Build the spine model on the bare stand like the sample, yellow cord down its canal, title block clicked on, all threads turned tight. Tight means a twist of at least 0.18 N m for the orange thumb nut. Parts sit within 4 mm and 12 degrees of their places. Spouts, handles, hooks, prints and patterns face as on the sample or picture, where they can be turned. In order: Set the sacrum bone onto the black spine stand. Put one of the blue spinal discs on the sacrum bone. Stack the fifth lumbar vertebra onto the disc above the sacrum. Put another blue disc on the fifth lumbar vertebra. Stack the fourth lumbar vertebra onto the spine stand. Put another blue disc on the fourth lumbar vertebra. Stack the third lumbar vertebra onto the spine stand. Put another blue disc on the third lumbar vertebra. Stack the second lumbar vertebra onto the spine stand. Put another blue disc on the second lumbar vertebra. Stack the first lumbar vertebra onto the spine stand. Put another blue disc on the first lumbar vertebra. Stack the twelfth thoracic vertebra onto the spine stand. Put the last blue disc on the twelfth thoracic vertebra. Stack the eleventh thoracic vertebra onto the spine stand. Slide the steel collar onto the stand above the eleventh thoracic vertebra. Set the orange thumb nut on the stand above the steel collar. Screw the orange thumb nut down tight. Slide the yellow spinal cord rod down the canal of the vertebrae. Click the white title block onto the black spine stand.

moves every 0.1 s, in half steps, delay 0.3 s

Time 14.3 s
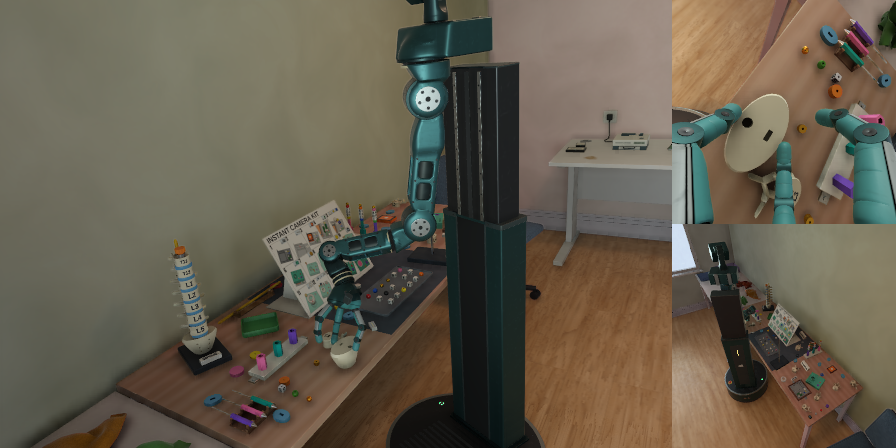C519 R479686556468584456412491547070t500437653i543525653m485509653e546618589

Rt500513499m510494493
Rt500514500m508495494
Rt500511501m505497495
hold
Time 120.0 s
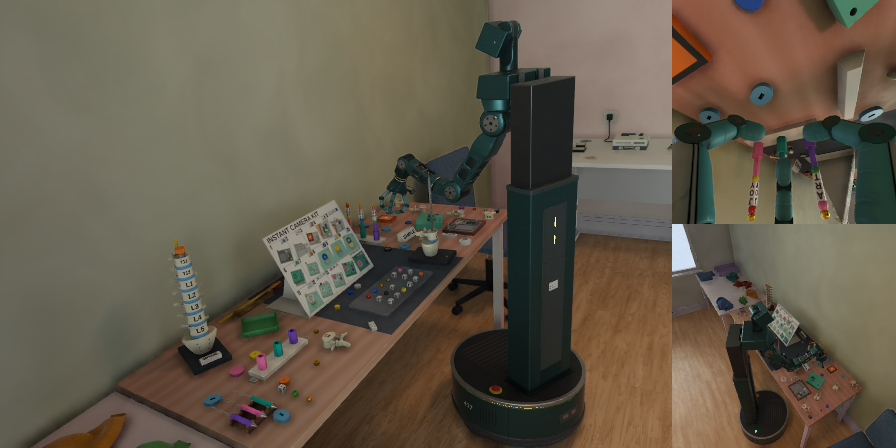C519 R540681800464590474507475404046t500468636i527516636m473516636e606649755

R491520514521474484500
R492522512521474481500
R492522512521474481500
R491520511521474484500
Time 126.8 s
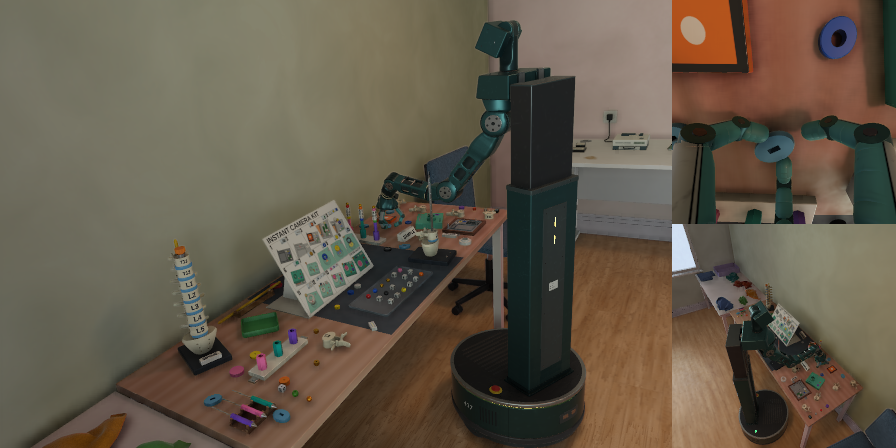C519 R538700805500600500545500411041t500472637i526515639m476514637e599647751

R479402476500494503500
R473400470503492503500
R471398467503492503500
R471398467503492503500
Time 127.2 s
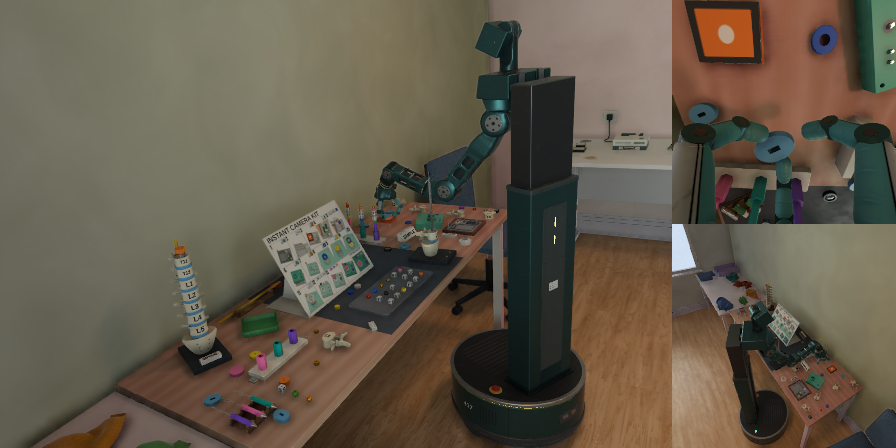C519 R536685803499600500546501411041t500472637i526515639m476514637e598646751

R471398467501492504500
R471400467501492504500
R469400468500492503500
R472398469500492503500
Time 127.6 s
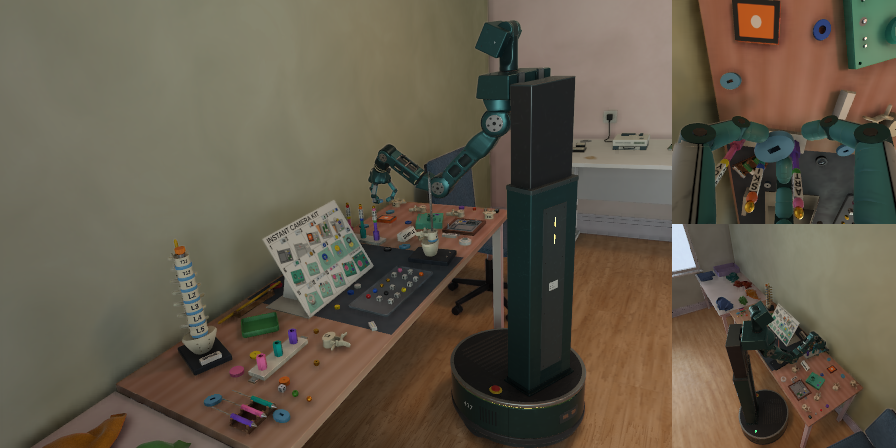C519 R530664797496600503551504414041t500472637i526515639m476514637e591641751

R471398467501492504500
R471398467501492504500
R471398467503492503500
R472400469503492503500
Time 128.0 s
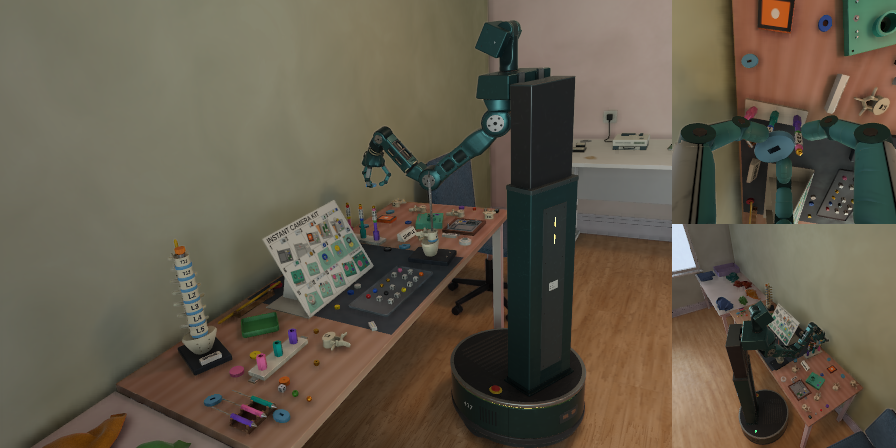C519 R524643790493600503556506417041t500472637i526515639m476514637e582633752

R471400467501492504500
R472400469501492504500
R471398467501492504500
R472402469501492504500
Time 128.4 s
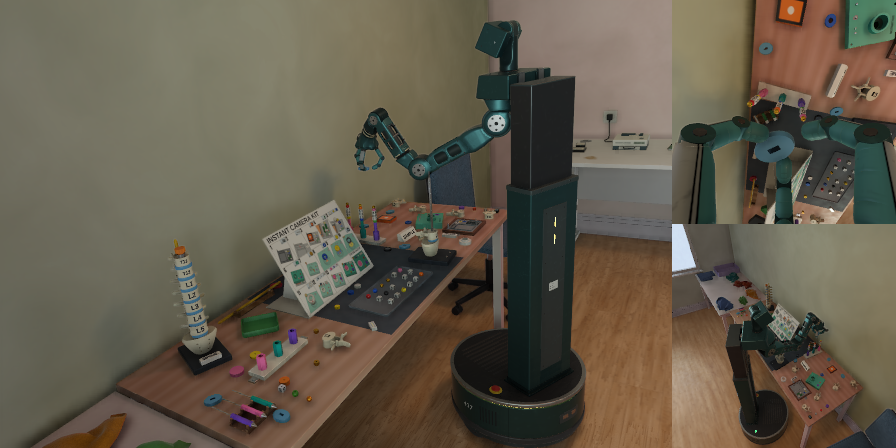C519 R518622783490599504560510421041t500472637i526515639m476514637e572620751

R475410472501492504500
R479426476503494503500
R488454484
R498484494501498501500
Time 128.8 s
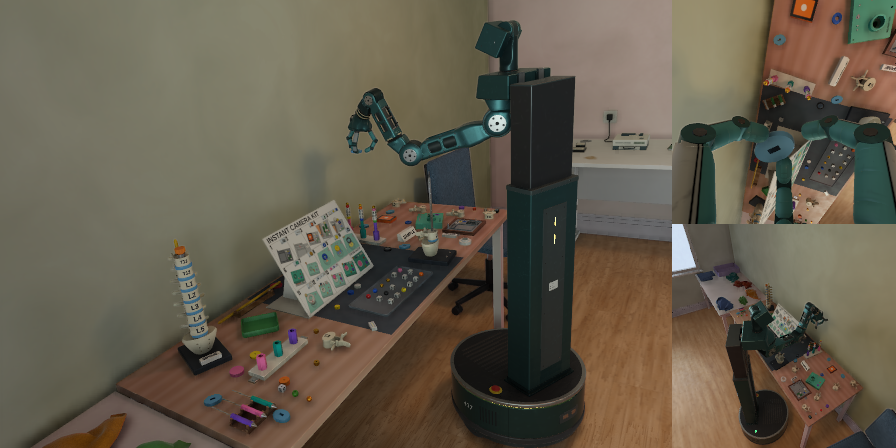C519 R512601777486599505564512424041t500472637i526515639m476514637e564604749

hold
R500502503
hold
B500500503
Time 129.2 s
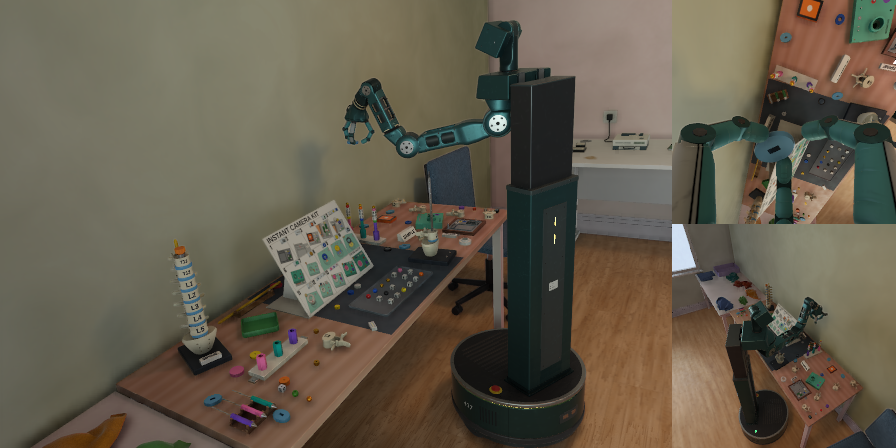C519 R509593774485599506566514426041t500472637i526515639m476514637e561596748

B499500508
B498500514
B497500520
B496500527
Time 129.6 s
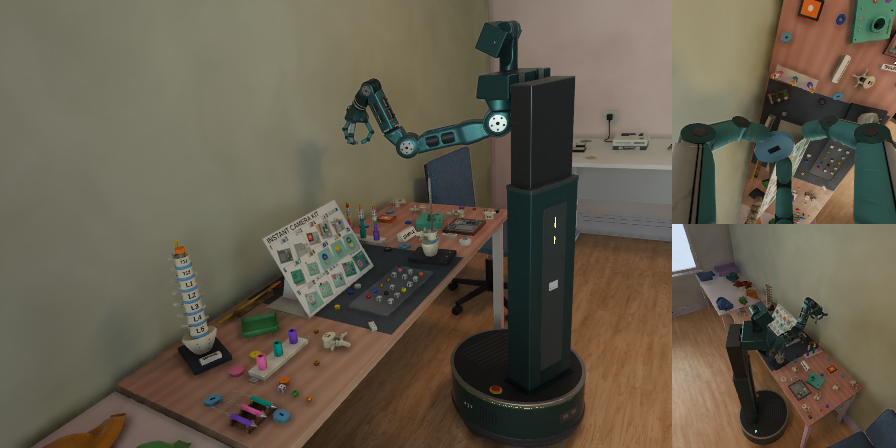C519 R509593774485599505566514426041t500472637i526515639m476514637e561596748

R500500497 B495500533
B495500538
B494500543
R499498498 B493500548
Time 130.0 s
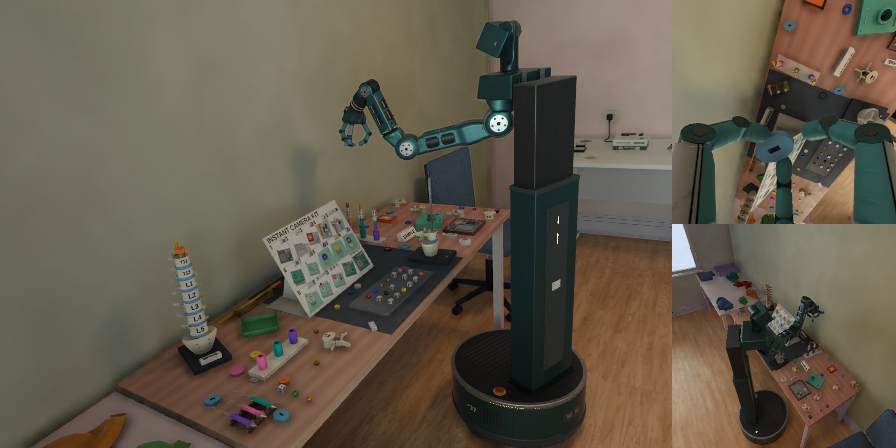C519 R506593763485599504571514431041t500472637i526515639m476514637e559596742

B493500553
B492500558
B491499563
B490499567
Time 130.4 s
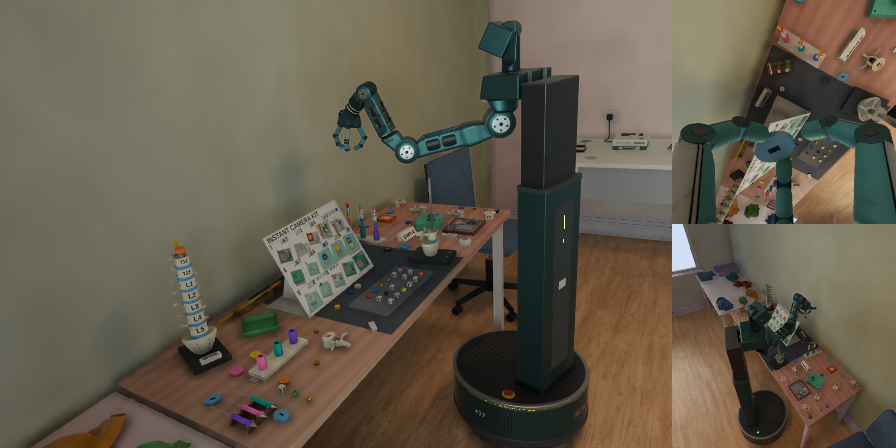C519 R501593745484599503578514439041t500472637i526515639m476514637e557596728

B490499571
R501500497 B490499573
B490499578
B489499580
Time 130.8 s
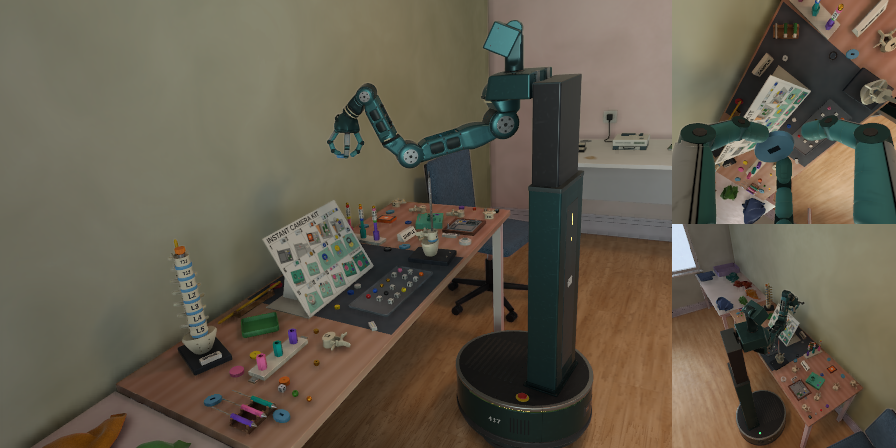C519 R498593711484599499589514456041t500472637i526515639m476514637e556596708

B488499583
B488499585
B488499587
B488499589
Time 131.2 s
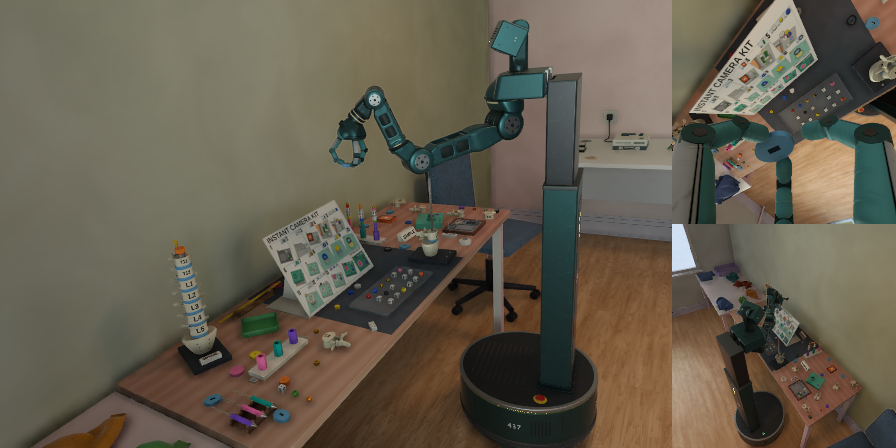C519 R503593673485599496596514477041t500472637i526515639m476514637e560596684

B487499590
B487499591
B487499590
B488499590
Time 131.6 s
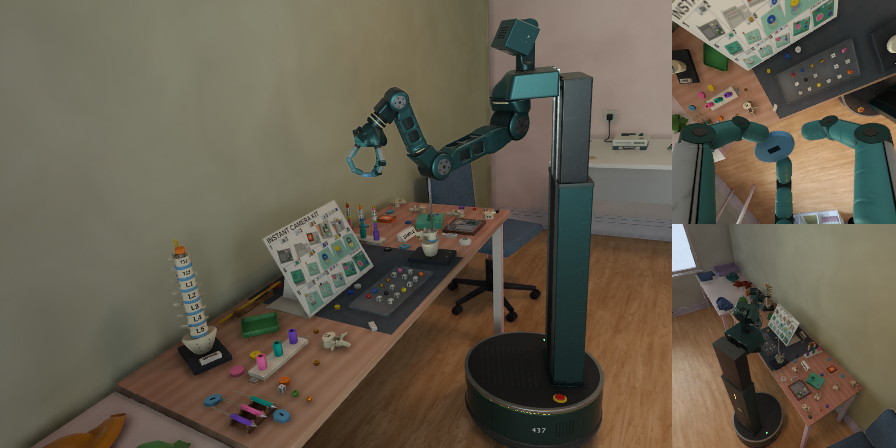C519 R517593638486599493599514499041t500472637i526515639m476514637e571596658

B488499590
B488499589
B488499587
B488499586
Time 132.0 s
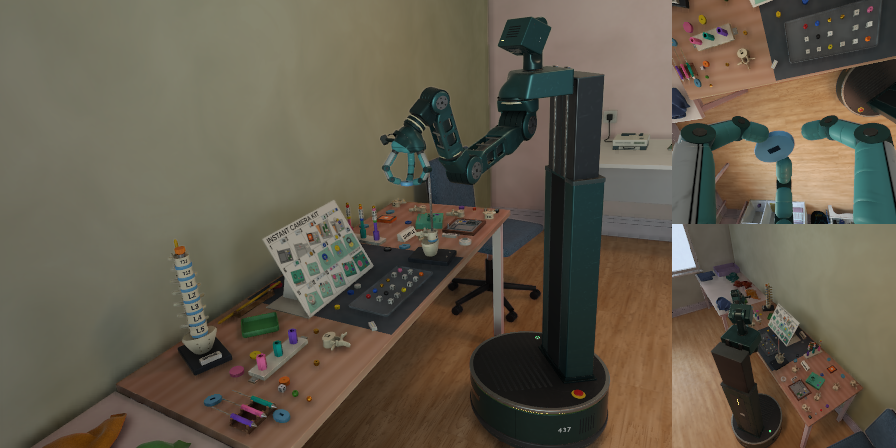C519 R545593597489599489595514527041t500472637i526515639m476514637e589596635

B488499583
B488499581
B489499577
B490499574
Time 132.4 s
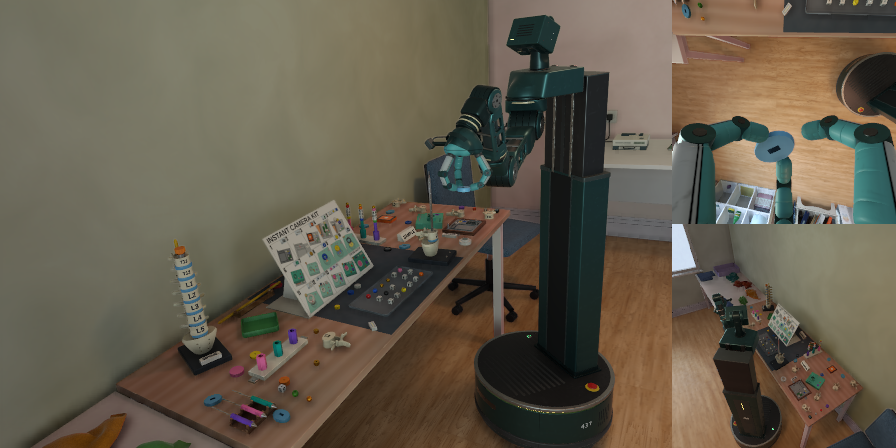C519 R578593570492599486585514550041t500472637i526515639m476514637e611596617

B491499570
R499500501 B491499566
B491499563
B492499558
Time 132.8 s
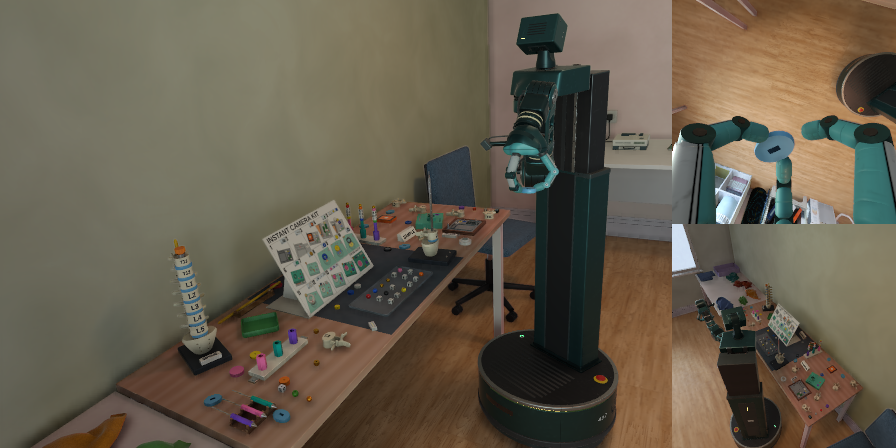C519 R612593554495599485572514568041t500472637i526515639m476514637e635596607

B493499553
B493499548
R496500500 B494499543
B495499537
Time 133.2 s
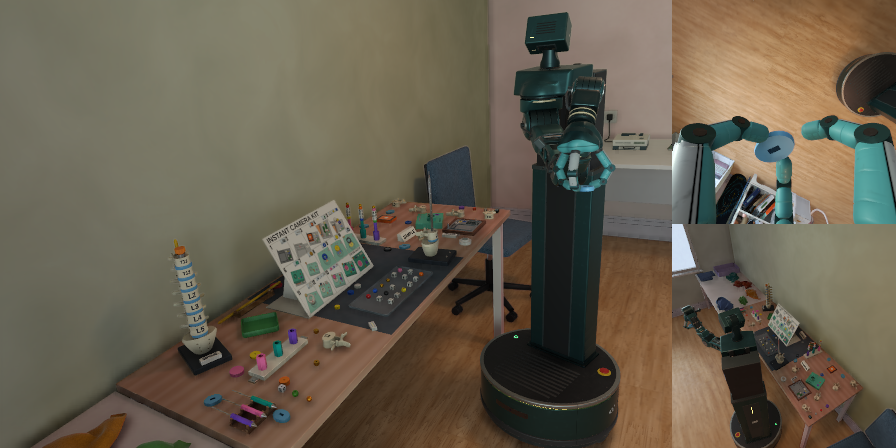C519 R642593547498599484559514579041t500472637i526515639m476514637e655596603

B496499531
B496499526
R498500501 B497499520
B498499515
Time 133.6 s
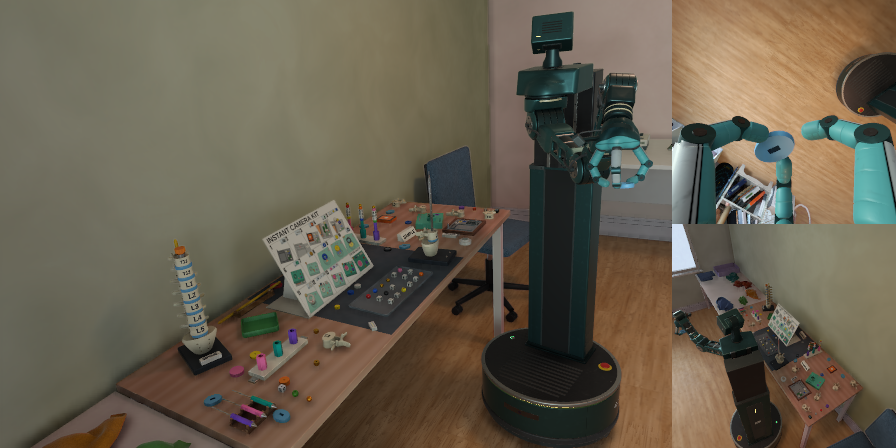C519 R662593545499599484549514586041t500472637i526515639m476514637e669596602

R496500501 B499499508
B498499503
R497500499 B492499500
B482499500
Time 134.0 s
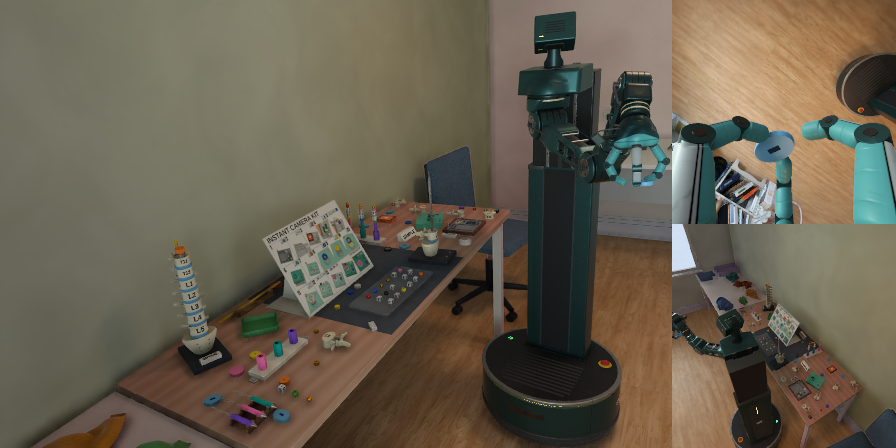C519 R671593545500599484544514588041t500472637i526515639m476514637e676596602

B471499498
B461500494
B451500493
B444500494
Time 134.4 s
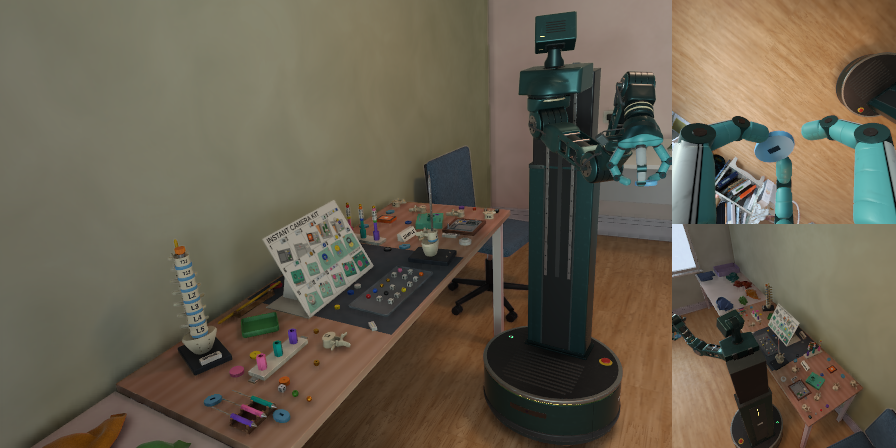C519 R675594547501599484543514589041t500472637i526515639m476514637e679596605

B437500495
B433501495
B430501495
B429501497
